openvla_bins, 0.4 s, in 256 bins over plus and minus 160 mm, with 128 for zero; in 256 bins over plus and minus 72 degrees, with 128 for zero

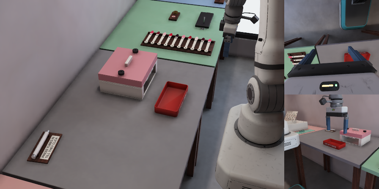R 363 -202 1490, 2 78 63, -33 60 -73, 110. Base. Camera 992, -2 -78 -63

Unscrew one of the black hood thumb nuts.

128 128 128 128 128 128 255 140 128 128
